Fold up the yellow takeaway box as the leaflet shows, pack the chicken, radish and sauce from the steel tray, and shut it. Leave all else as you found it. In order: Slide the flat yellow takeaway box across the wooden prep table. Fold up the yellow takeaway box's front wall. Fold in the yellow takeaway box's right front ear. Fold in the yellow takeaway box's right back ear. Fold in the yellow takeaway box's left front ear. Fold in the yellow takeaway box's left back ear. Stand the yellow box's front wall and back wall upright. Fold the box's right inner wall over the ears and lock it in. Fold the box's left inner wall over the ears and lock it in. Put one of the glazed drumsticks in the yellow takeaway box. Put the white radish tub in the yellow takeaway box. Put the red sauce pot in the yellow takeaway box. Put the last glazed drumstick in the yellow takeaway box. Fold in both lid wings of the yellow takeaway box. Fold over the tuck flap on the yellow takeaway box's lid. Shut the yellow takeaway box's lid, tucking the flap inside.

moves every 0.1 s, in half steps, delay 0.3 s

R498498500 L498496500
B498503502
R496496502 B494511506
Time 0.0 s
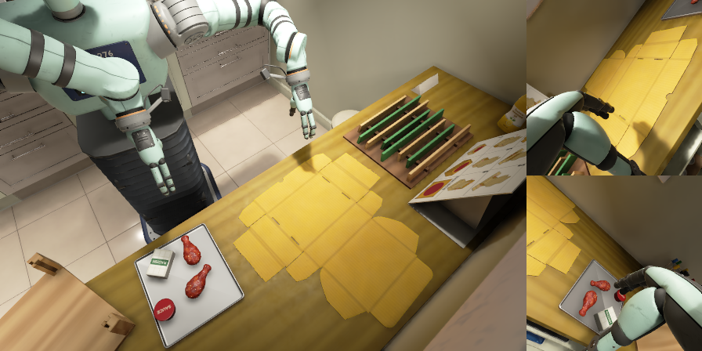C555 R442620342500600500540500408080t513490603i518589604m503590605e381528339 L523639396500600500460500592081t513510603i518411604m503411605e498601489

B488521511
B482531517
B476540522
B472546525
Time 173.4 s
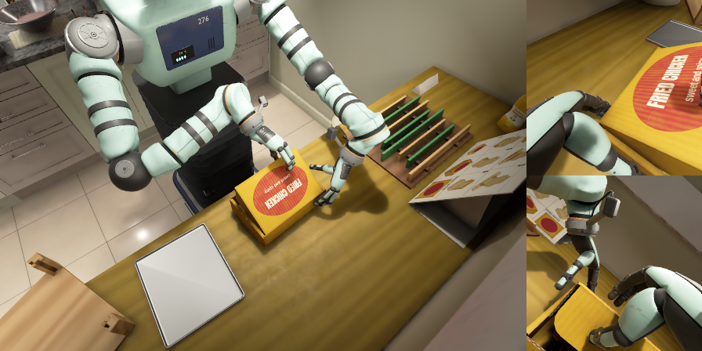C555 R510641363533593482559465428042t513510605i517565606m504564605e422621344 L532657356436573526493461592081t513510603i517409603m503410605e540627436

Rt500507500
R500500496500500500500t500507500 L496498502500500500500i501506502
R502502494504500504500 Li500507502
R504504492506502506500t500507499 Lm500502501
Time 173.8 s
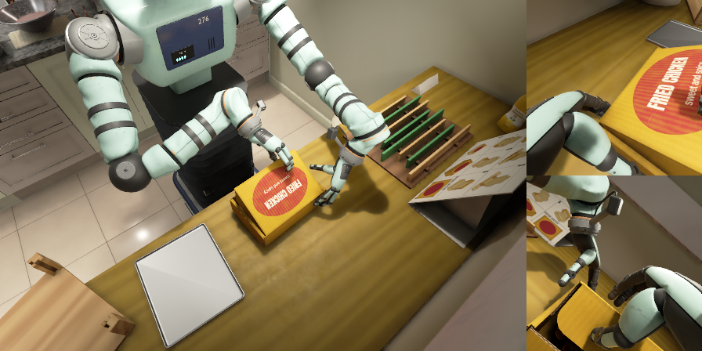C555 R509643363536591478558460429040t512512604i517565606m504564605e421622345 L532657355436573526493461592081t513511603i518408603m503410605e540627436

R506504490508504506500 Li500508502
R506504488508502506500t500507499e506488494 Li501510503
Re504488494 Li501511503
Li501512503
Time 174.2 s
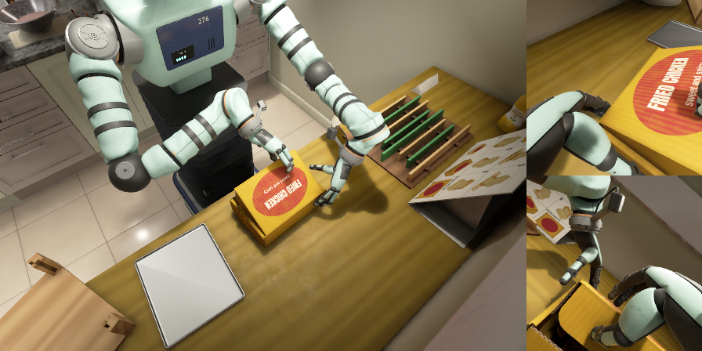C555 R510643363533593482559465427038t513513604i517565606m504564605e421622345 L532657355436573526492461592081t513511603i517409603m503410605e540627436

R502500496498502500500 Li500514503
Li500515504
Rt499507500 Li501516504
Li501515503m500499499
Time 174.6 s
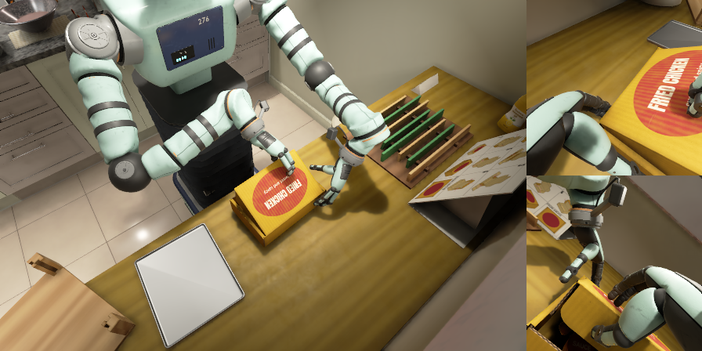C555 R510644362530594485559469426038t513513604i517565606m504564605e422621344 L532657355436573525492461592081t513511603i518410604m503411606e540627436

hold
L496498504
hold
Rt501508500 Li502511502
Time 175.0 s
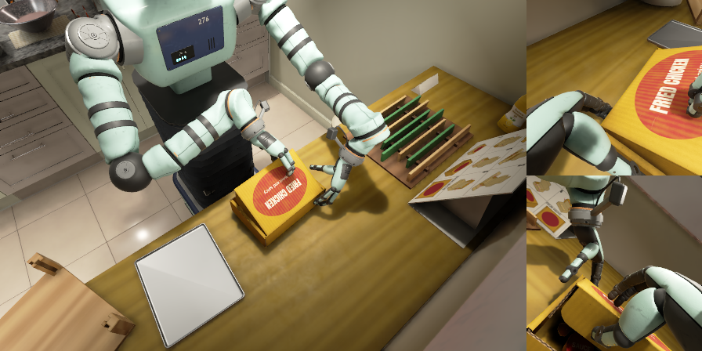C555 R510644362530594485559469426039t512513605i517565606m504565605e422621344 L532657355436573525492461592081t513511603i517415605m503411605e540627436

R500500498498500498500
R498506500492498494500m500501500
R496516502486498490500t501507499
R492522506478498485500
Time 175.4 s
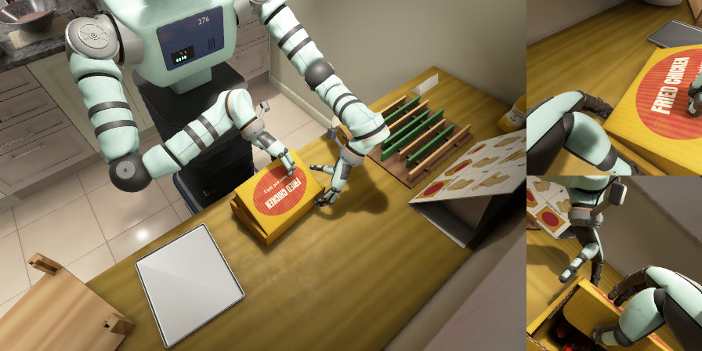C555 R510644362530594484559469426038t512514605i517565606m504565605e422621344 L532657355436573526492461592081t513511603i517416605m503410605e540627436

R490524510477498481500t501507499
R490520510486500486500t501506499
R494514506496500498500m499498499e498504502
R498506502510500510500t501505499m499497499e506492496 Li501507501
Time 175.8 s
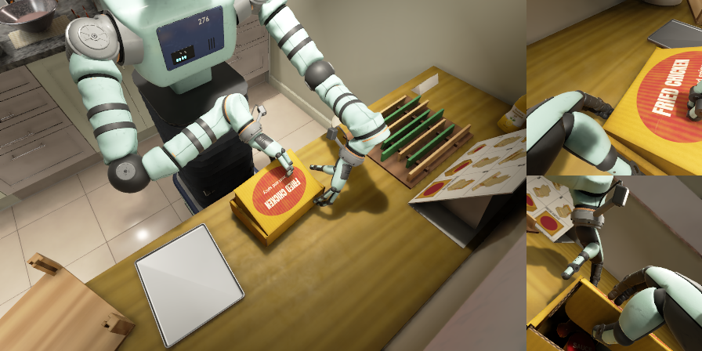C555 R509648363539588474557455431038t512515605i517565606m504567606e418625345 L532657355436573526492461592081t513511603i517418606m503410605e540627436

R500502500523502519500t502505499m499495499
R500500498527502523500i501498500
R500502498529500523500t502505499m500498500e510484492
R500504498531500523500t501507499i500497499
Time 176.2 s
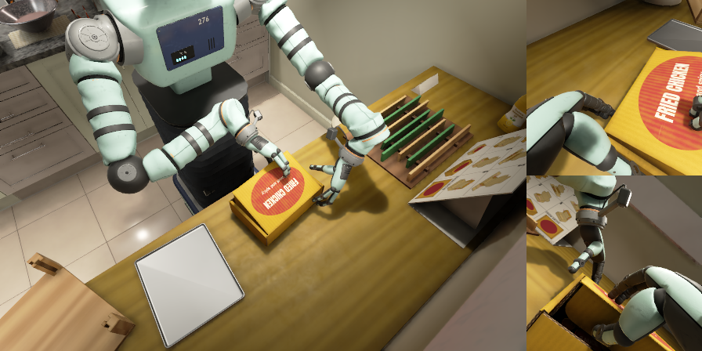C555 R508650364538589476557457430040t512514604i517566606m503569605e419625346 L532657355436573526492461592081t513511603i518420606m503410605e540627436

R500506498531500523500t500511499i499495499 Li501506501
R502506498529500523500t500513499
R502508496527500521500t501515499i500496500m500495501
R502510498520502515500t501516498i500497499m500494500
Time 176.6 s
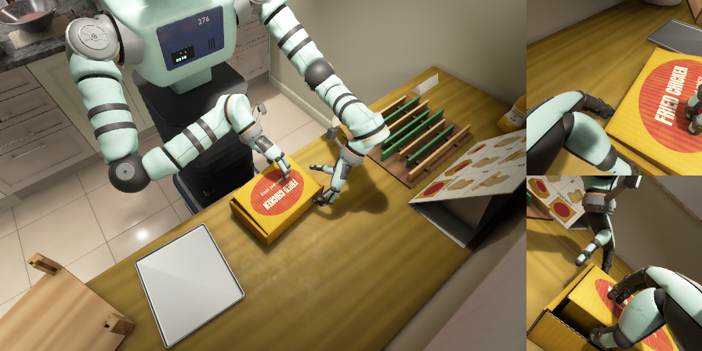C555 R507651365522598495563482424045t513509604i518564605m504571604e421623345 L532657356436573526492461592081t513511603i518420606m503410605e540627436

R502508498514500512500t501507499i500499500 Li501505501
R500506500510500508500t500493501i500505501m500498501
R498506502 Li500501500
Rm500499502
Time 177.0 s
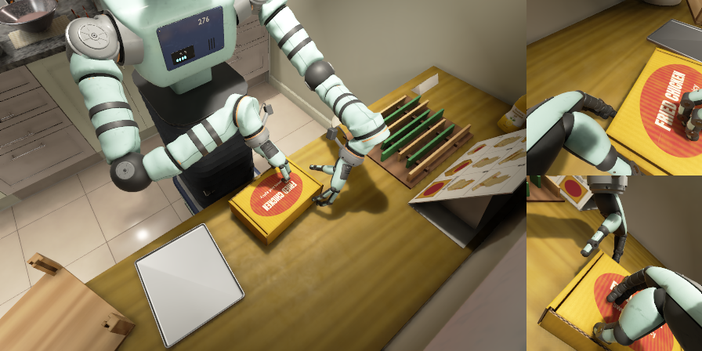C555 R507653365508599511563503423028t513522603i517559604m504566604e423621344 L532657355436573526493461592081t513511603i518424607m503410605e540627436

Ri500502500 Li500501500
Rt500499500m499499503 Li500499500
Li500498499
R498504504 L502494502i500498499
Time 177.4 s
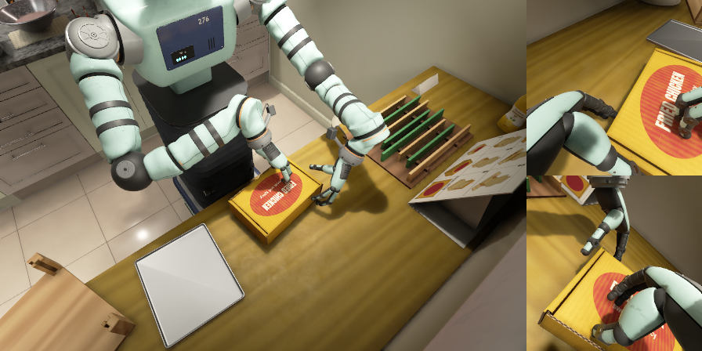C555 R507653365507599513563506423038t513514605i518564606m504565604e423621344 L531657356436573526493461592081t513511603i518423607m503410605e540627436

R496498504 L508488504i500493499
R496484502 L520476509i500492499
R494458500 L535458527i500491498
R484438496m500500499e499462480 L545444545
R466440485 L546436559
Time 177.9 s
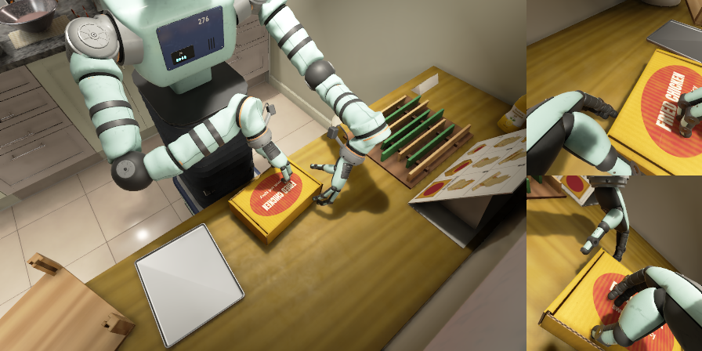C555 R507653365506599514563507423039t513514605i518565605m503566606e423620344 L532656356436573526493461592081t513511603i518420606m503410605e540627436

R445450468 L534436569
R431460456 L512444582
R424468448 L496454582
R422470448 L492466568e520500555
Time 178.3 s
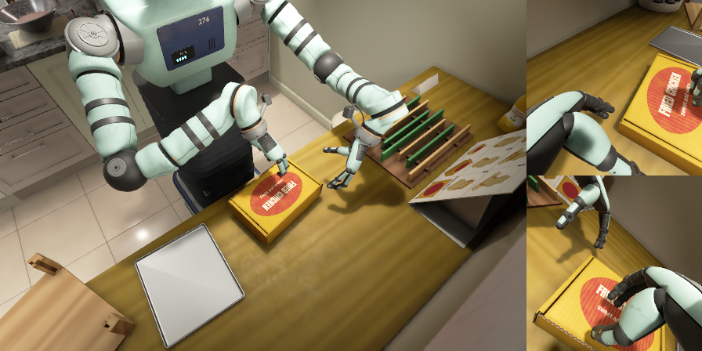C555 R504643363506599514563507423038t513514605i518565605m503565606e421614340 L542645365436573525492461592081t513511603i518411604m503410605e548624443

R424472448 L493478546
R424472448 L495488522
R431474452e420480500
R447480464500500502500
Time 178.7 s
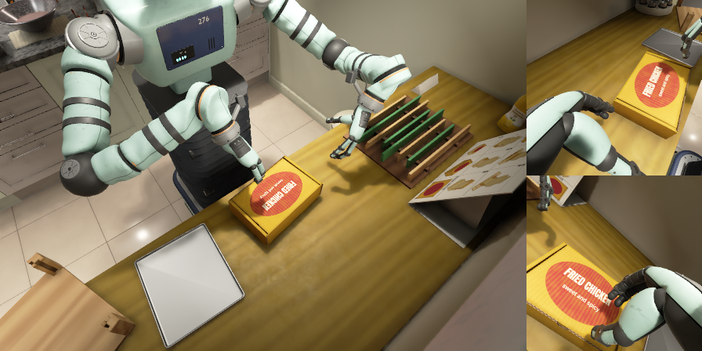C555 R486634351507599515563507423038t513514605i518565605m503565606e399607333 L543635382437573525492461592081t513511603i518411604m503410605e556623460

R465486479
R484492492
hold
hold
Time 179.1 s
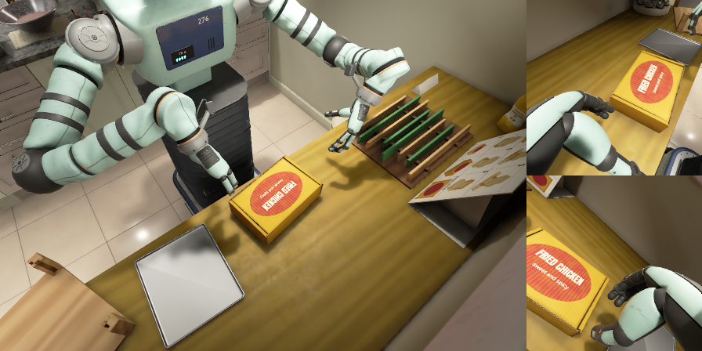C555 R473630342506599515563508423038t513514605i518565605m503565606e384603334 L542634384436573526493461592081t513511603i518411604m503410605e556622461

hold
hold
R500498502
hold
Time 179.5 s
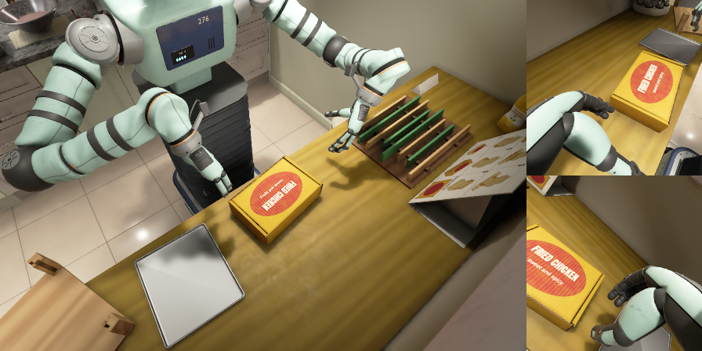C555 R471629341506599515563508423038t513514605i518565605m503565606e384602334 L542634384436573526493461592081t513511603i518411604m503410605e556622461

R500498502
hold
hold
hold
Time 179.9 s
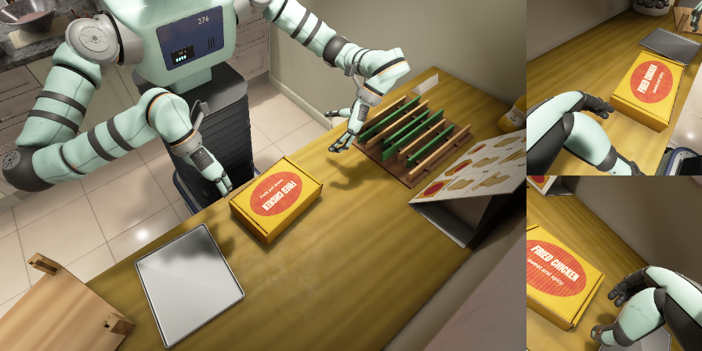C555 R472630341505599515563508423038t513514605i518565605m503565606e384602334 L542634384436573526493461592081t513511603i518411604m503410605e556622461

hold
hold
hold
hold
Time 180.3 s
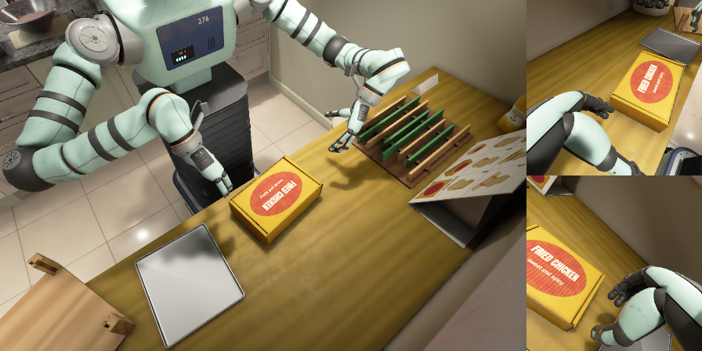C555 R472630341505599515563508423038t513514605i518565605m503565606e384602334 L542634384436573526493461592081t513511603i518411604m503410605e556622461

done
